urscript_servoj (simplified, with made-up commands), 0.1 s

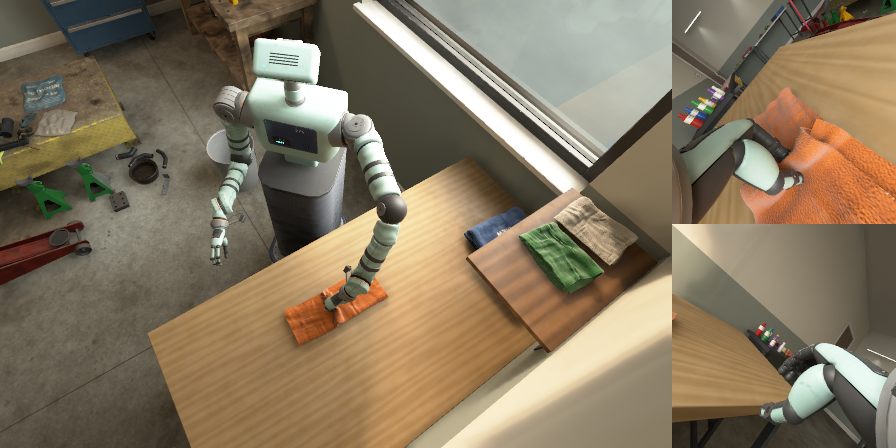R joints -1 6 -8 113 20 -38 18, 486 -163 98, 57 26 -78, 81 0 59, 42, tips 13 12 105, 18 67 105, 4 67 105. L joints 86 52 -134 76 45 16 49, 531 272 18, 2 -1 -100, -70 71 -2, 7, tips 13 -22 105, 18 -41 105, 7 -42 106. Torso joints 303. Base. Camera 896 349 1342, -47 -10 -88, -25 97 3
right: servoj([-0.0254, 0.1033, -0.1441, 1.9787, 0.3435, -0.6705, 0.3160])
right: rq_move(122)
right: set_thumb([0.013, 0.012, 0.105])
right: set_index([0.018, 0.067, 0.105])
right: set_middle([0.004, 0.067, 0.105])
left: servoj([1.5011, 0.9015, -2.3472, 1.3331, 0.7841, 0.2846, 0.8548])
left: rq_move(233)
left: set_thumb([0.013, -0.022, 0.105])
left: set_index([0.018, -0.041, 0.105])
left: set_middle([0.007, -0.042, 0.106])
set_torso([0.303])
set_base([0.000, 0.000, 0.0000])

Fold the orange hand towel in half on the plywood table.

right: servoj([-0.0244, 0.1032, -0.1439, 1.9779, 0.3436, -0.6710, 0.3162])
right: rq_move(120)
right: set_index([0.017, 0.067, 0.105])
left: servoj([1.4999, 0.9034, -2.3442, 1.3336, 0.7829, 0.2879, 0.8524])
left: rq_move(255)
left: set_thumb([0.016, -0.053, 0.093])
left: set_index([0.015, -0.022, 0.095])
left: set_middle([0.005, -0.032, 0.100])
set_base([0.000, 0.000, -0.0001])
